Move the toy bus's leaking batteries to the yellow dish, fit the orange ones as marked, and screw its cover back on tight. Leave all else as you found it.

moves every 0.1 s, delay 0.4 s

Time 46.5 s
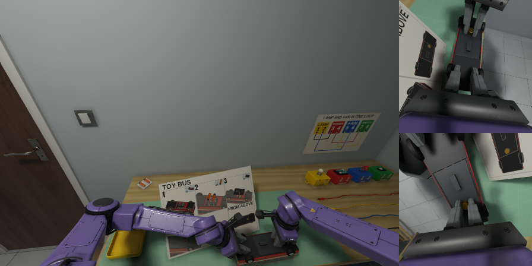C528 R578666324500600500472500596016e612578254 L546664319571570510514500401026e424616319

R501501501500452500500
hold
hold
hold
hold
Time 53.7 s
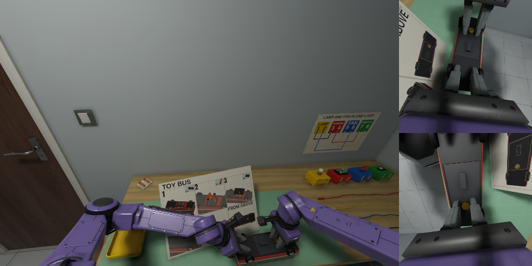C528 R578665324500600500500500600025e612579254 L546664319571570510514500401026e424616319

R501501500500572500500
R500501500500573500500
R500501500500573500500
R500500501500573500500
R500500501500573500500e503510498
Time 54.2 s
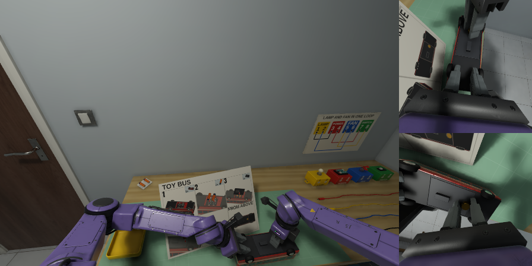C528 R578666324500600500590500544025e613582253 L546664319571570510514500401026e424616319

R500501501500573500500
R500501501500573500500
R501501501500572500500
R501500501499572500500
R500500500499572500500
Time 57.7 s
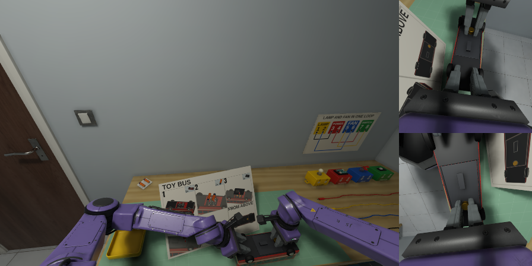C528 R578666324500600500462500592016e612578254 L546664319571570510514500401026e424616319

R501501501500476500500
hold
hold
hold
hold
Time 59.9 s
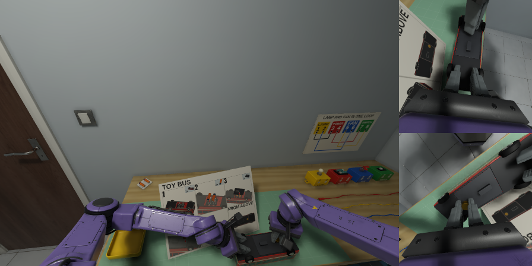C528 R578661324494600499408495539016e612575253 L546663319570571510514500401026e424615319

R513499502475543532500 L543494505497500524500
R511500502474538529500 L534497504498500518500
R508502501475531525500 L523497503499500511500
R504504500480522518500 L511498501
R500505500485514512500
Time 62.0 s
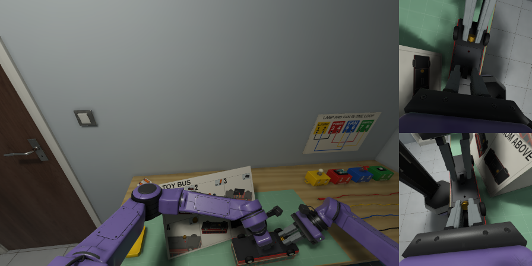C528 R583664324426566490486500599016e612598252 L565664322541591506514500401026e459608325

L501501502
hold
hold
hold
hold
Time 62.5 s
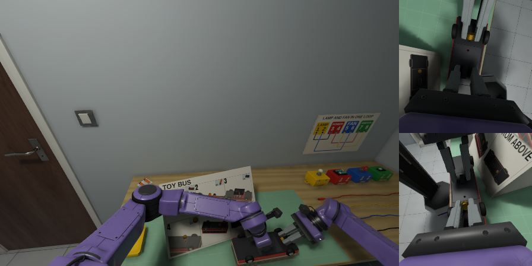C528 R584664325425566490486500599016e612599254 L565665322540591506513501401011e460608326

L501499501
L501497501499500500500
L501495501
L501493502
L501494502
L501494502
L501496502
hold
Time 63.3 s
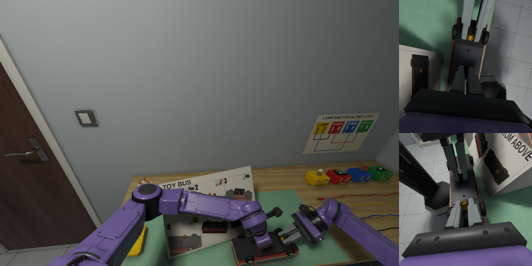C528 R584664325425566490486499599016e612598254 L565663322540591505513500401011e460607326

hold
hold
hold
hold
L502502502
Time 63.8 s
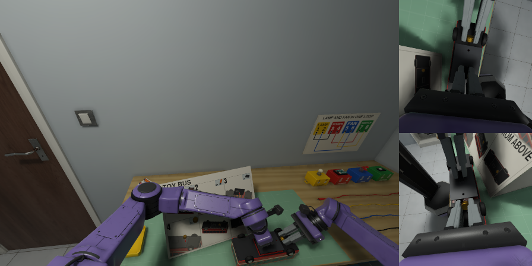C528 R584664325425566490486499599016e612598254 L565661322540591505513500401011e460606327

L502503503
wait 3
L498494502
L491488501
L472486498
L452490495
R500510500 L436493492e437496501
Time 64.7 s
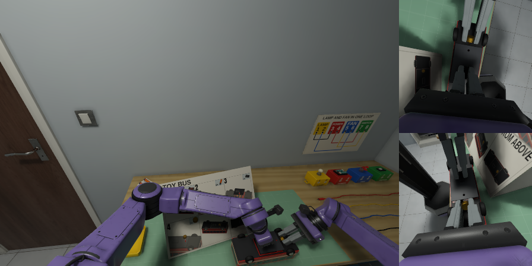C528 R584664325425565490486499599016e612598254 L565660322540591505513500401011e460606327

R500509500 L428496490500500501500e430496495
R500508500 L425500489e426495488
R500506500 L425504489e425491481
L426511489e426491473
L431519490e431493467
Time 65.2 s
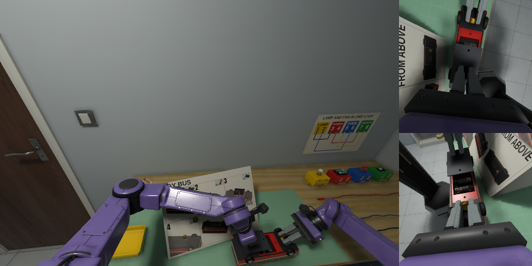C528 R584664325425566490486500599016e612598253 L541655319541591506513501401011e439603327

L451537492
L473552496
L491555499
L497547500
L499532500
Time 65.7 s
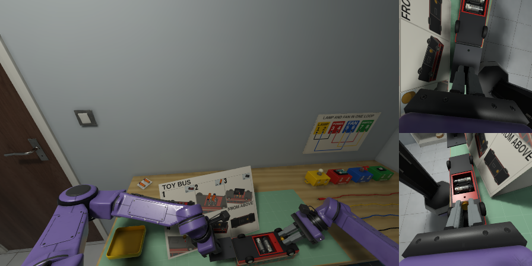C528 R584664325426566490486500599016e612598253 L514661314541591506513501401011e409601316

L499521500
L500511501
L500505500500500500510
L501502501500500500507
L501501501
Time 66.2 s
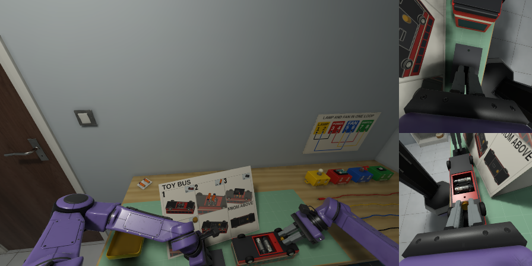C528 R584664325426566490486500599016e612598253 L511680314540591506513501401011e409606314

hold
hold
hold
hold
hold
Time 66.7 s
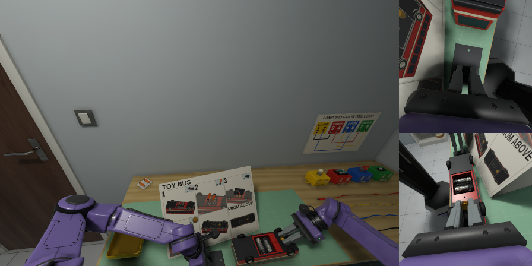C528 R584664325426566490486500599016e612598253 L511681314540591506513501401018e409607314

L500500500
hold
hold
L500500501
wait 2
L501492500
L501481501500498500500
L502463502499489502500
L505451503497479505500e508490509
L516448505496469506500
L528456506496464507500
L539470509497461506500
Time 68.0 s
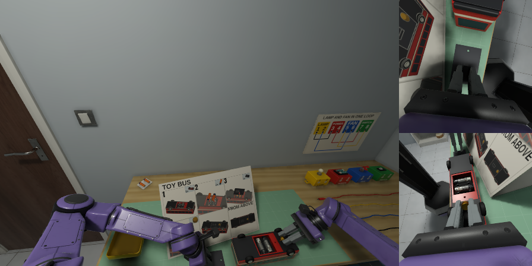C528 R584664325426566490486500599016e612598253 L511675314539592507517501401018e408604315

L545482510498460505500
L548492510500459503500
L548496509502459502500
L549499509504460501500
L550500510505460500500e575502497
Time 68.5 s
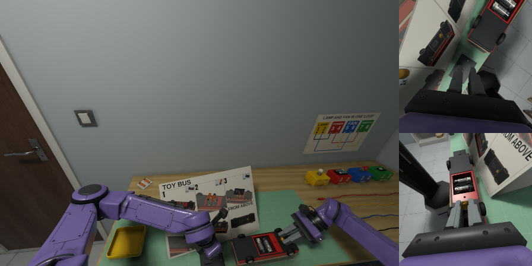C528 R584664325426566490486500599016e612598253 L523657317524595519565499424018e428603325

L552502510506461499500e573503490
R500506500500500499500 L553504510507462498500
L552506510508467497500
L547509509508473497500
L533512507505484498500
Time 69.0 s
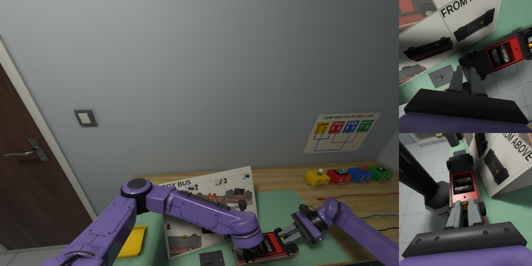C528 R584664325426566490487500599016e612598253 L545657321505594533597503476018e461604327

L518514504503493499500
L506511503501499499500
hold
hold
hold
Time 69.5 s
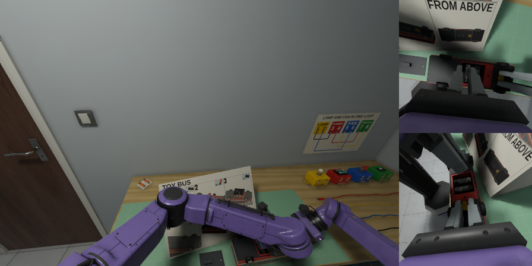C528 R583664325425566490487500599016e612598253 L562660323494591541599501513018e484605318

L500507501
L500512501
L500516501
L501515501
L500514501499499500500
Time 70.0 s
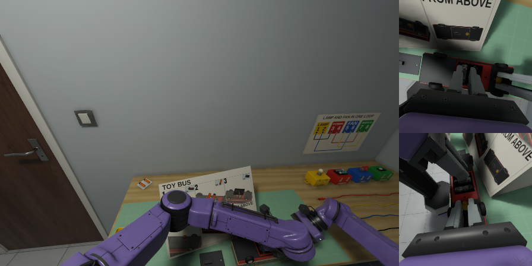C528 R584664325426566490487500599016e612598253 L563662324494590542599500513018e484606318

L500512501
hold
hold
hold
L500501501500500500482
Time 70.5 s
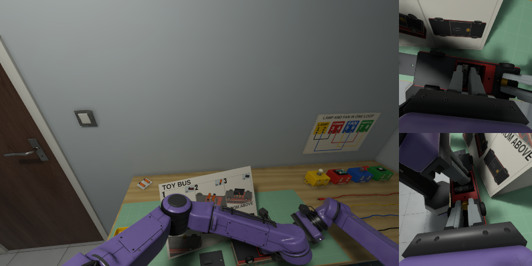C528 R584664325426566490487500599016e612598253 L563668324494591542599500514018e484610316

hold
hold
hold
hold
hold
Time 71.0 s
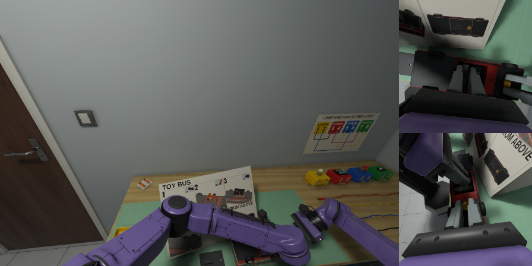C528 R584664325426566490487500599016e612598253 L563669324494591542599500514013e484610316

L501494501
L500485501
L495471502
L487460504500498500500
L473450506499496500500
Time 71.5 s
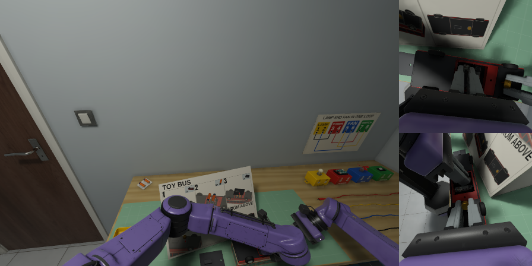C528 R584664325426566490487500599016e612598253 L562669324494591542599500514013e484610316

L460444509499494500500
L449442512498492500500
L444442513498491500500
L442443513498490500500
L442443513498489501500
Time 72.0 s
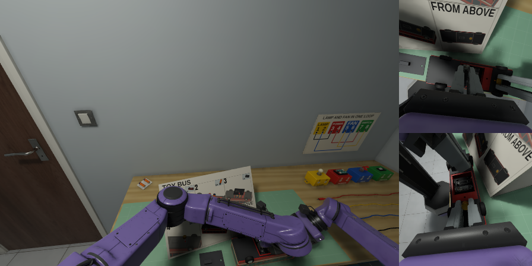C528 R583664325426566490487500599016e612598253 L554651325494591541598499517013e476600323

L441445514498488501500
L439449516498488501500
L434456519498488501500e440477497
L430464522498488501500e436479491
L427474526498487501500e433482485
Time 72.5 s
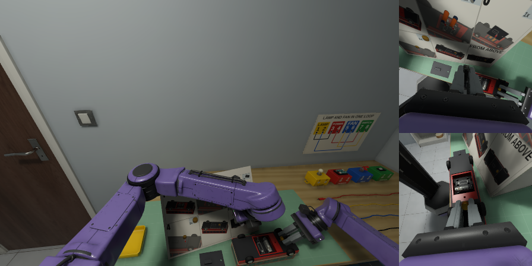C528 R584664325426566490487500599016e612598253 L529625331489592538595498532013e454584330

L426481529499487501500
L425485530499487501500
L424487530499487501500
L424489530499486501500
L424492530500486501500
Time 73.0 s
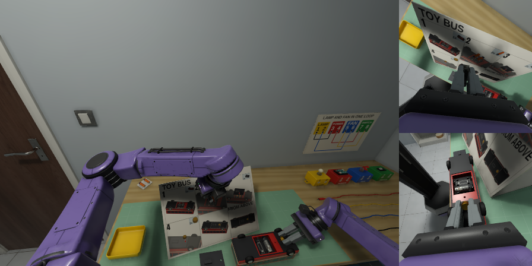C528 R584664325426566490486500599016e612598253 L502610339484593534588499547013e426575325

L424503527500486501500
L425515523500487502500
L429533517500487502500
L434546512500488502500
L440556507500488502500
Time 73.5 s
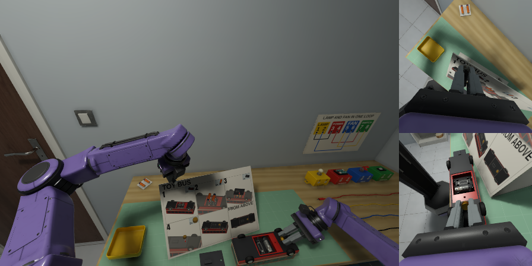C528 R584664325426566490486500599016e612598253 L469605352477593529577499564013e401576311

L444560503501488502500
L448562495501488502500
L453563485501489501500
L464559467501489501500
L477554452501490501500
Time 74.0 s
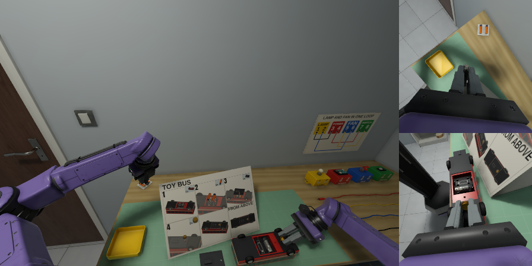C528 R584664325426566490486500599016e612598253 L439622358470593524564501577013e387585295

L489550445501491502500e487502463
L496548448501492501500e493500472
L500548456500493501500
L501547466500494501500
L502539477
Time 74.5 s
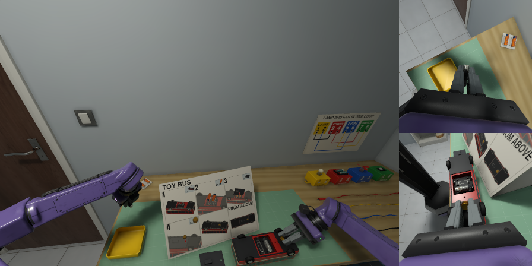C528 R584664325426566490486500599016e612598253 L422648346465591520550500587013e379590277

L502528487500498500500
L502515494
hold
L500502500
hold
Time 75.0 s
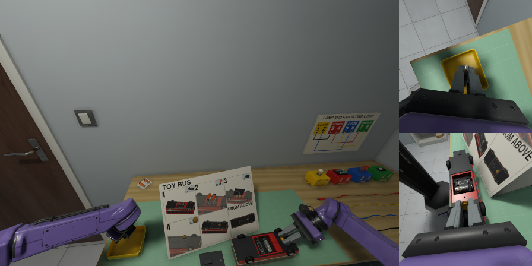C528 R584664325426566490487500599016e612598253 L421669328461591518542500591013e378590274

hold
L500511500
L499521499
L499527499
L500524500500500500510
L501515500500500500506
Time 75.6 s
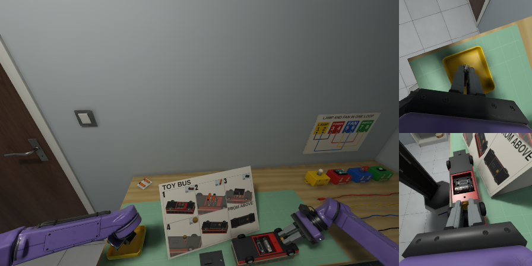C528 R584664325426566490487500599016e612598253 L421672328462591518541500591013e378590275

L501507500
hold
hold
L500500501
hold
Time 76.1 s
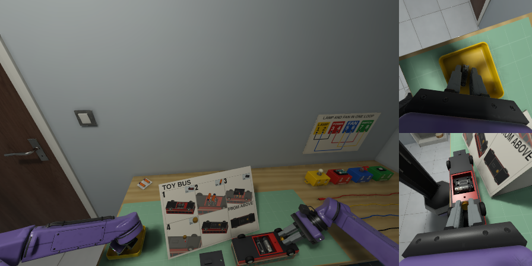C528 R584664325426566490486500599016e612598253 L421680327461591518541500591019e380590279

hold
L501490501
L501478503
L500458512499502500500
L499443523499504500500
L500436532499506499500
L501439537499507499500
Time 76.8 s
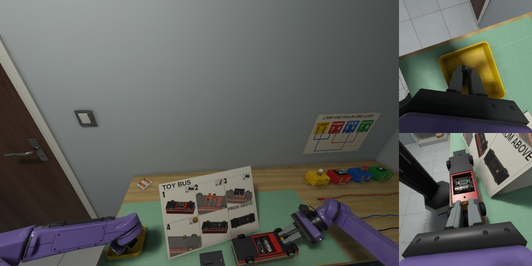C528 R584664325426566490487500599016e612598253 L421677327462591518541500591019e379590277

L504446548498508499500
L507450558498509500500
L518448556499510500500
L530443545500511499500
L542439527500511499500
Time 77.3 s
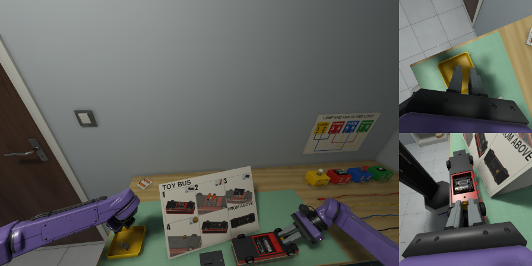C528 R584664325426566490487500599016e612598253 L421654339464591519548500588019e378590275

L550438513499511499500
L555440503499511499500
L558442498499512499500
L563450493500512500500e532481539
L568461488500512500500e536480538
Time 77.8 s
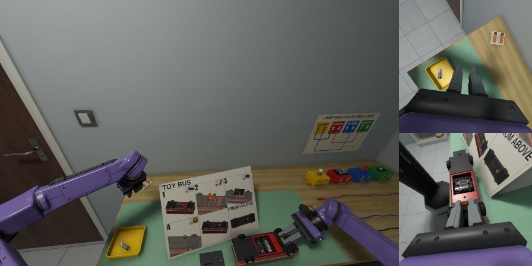C528 R584664325426566490487500599016e612598253 L435626358470592523563501578019e386585294

L574479482500512500500
L576493478500512499500
L577505474500513499500
L577511472500513499500
L577514471500512500500
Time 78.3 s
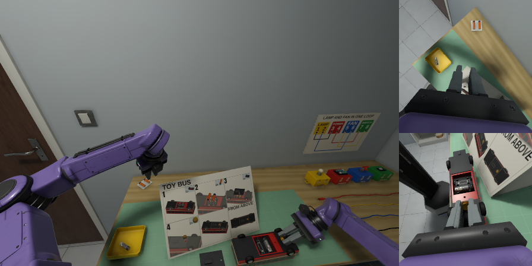C528 R584664325426566490487500599016e612598253 L460606355474593528575501567019e401576311

L577516471500512500500e564503527
L577519472500512499500e567508522
L576525474500512499500e568514517
L573533478501512499500e568519511
L571541483501512499500
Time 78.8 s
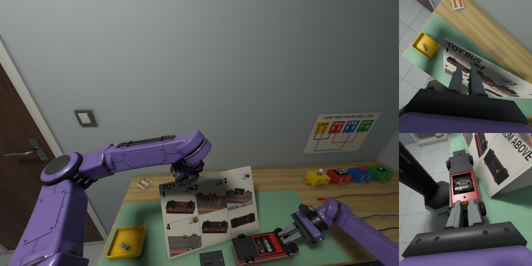C528 R584664325426566490487500599016e612598253 L493608343480592533586501551019e425573325

L568548486501511499500
L565553489501511500500
L563556490501510500500
L562557491502510499500
L562557491502509499500
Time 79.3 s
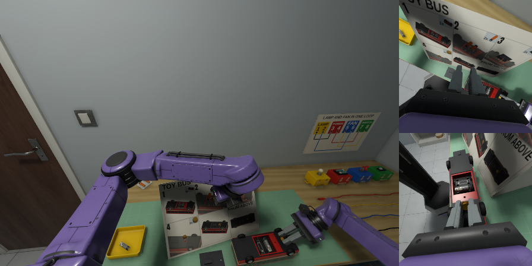C528 R584664325426566490487500599016e612598253 L526620332486592537594501535019e455581330

L560555492502509499500
L554552493501508499500
L545547494501506499500
L529538496501504499500
L516528499
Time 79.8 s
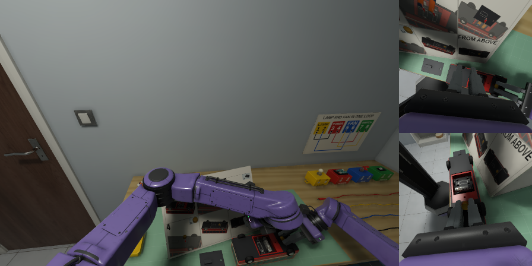C528 R584664325426566490487500599016e612598253 L554644327490591540598501521019e480595323

L506517501
hold
hold
hold
hold
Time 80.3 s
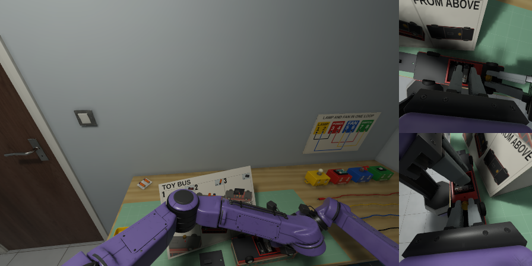C528 R583664325426566490487500599016e612598253 L569661325493591542599501514019e490603314

L500507501
L500512501
L500515501
L500515501
L500514501
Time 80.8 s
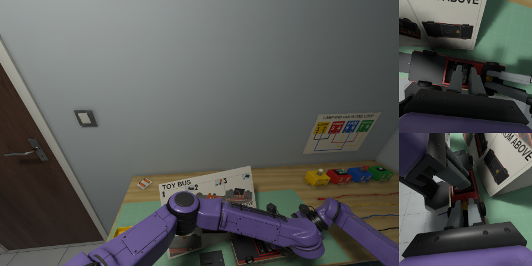C528 R584664325426566490487500599016e612598253 L569663325494591542599500514019e490604314

L500512501
L500508501
hold
hold
L500501501500500500481
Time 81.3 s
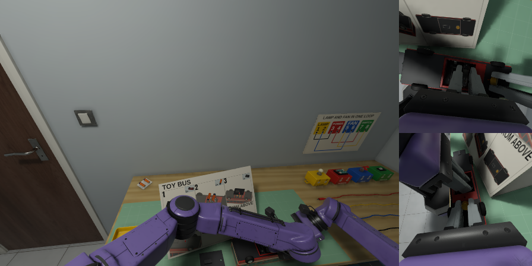C528 R584664325426566490487500599016e612598253 L569668325494591542599500514019e490607313

hold
hold
hold
hold
hold
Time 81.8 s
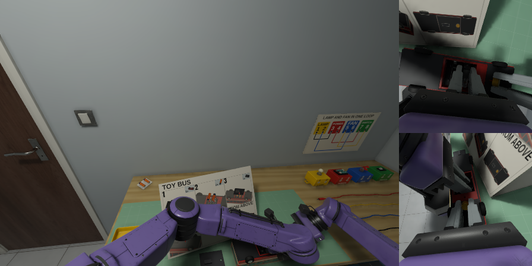C528 R583664325426566490487500599016e612598253 L569669325494591542599500514013e490608313

L500494501
L499485501
L494471502500499500500
L487460503500498500500e486480515
L472450506499496500500
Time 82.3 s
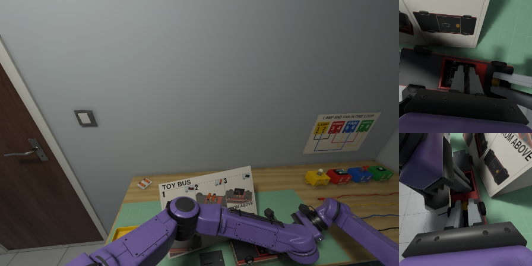C528 R583664325425566490487500599016e612598253 L569669325494591542599500514013e490608313

L457445508498494500500
L445444510498492500500
L440446510498491500500
L439447511498490500500
L439447511498489501500
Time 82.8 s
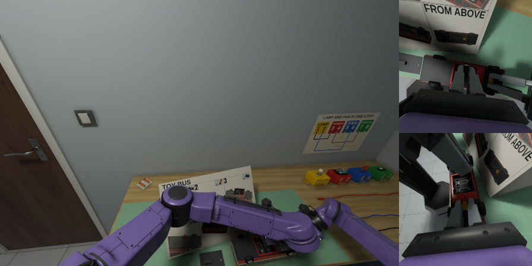C528 R583664325425566490487500599016e612598253 L558648327493591541598499519013e481598321

L438448512498488501500
L437450513498488501500
L434455515498488501500
L431461519499488501500
L428470523499487501500
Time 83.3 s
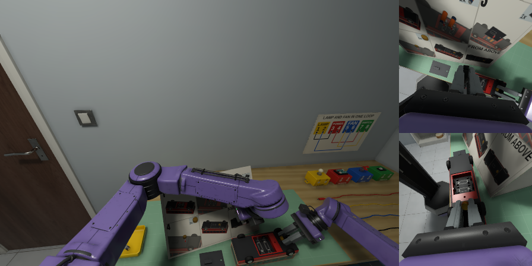C528 R583664325425566490487500599016e612598253 L530625331488592537594498534013e458584329

L426477526499487501500
L425483529499487501500
L425486530499487501500
L425487531499487501500
L425489530499486501500
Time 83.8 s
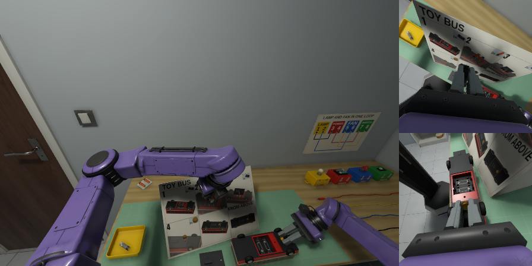C528 R584664325426566490487500599016e612598253 L499610340482593533586499550013e430574327

L424496529500486501500
L424506526500486502500
L427523521500487502500
L431537515500488502500
L437550509501488502500
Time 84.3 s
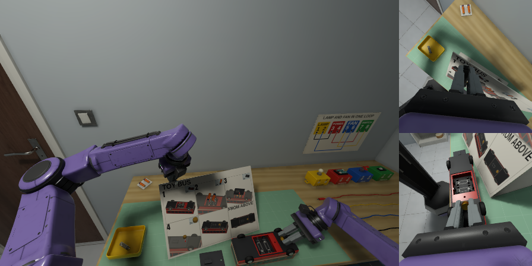C528 R584664325426566490486500599016e612598253 L469605352476593528576500565013e404574313

L442557506501488502500
L446562501501488502500
L451564494501489502500
L463564480502490501500e482510466
L478562465501490501500
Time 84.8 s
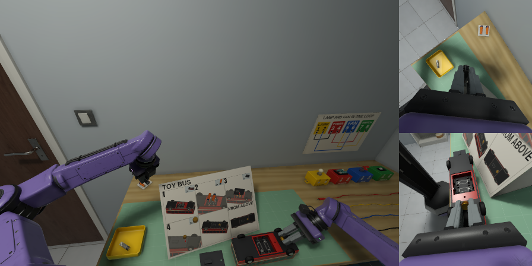C528 R584664325426566490486500599016e612598253 L439621358469592523562501579013e388584298

L495558451501491501500
L506554447501491501500
L510552455501493501500
L508549470500494501500
L505540485
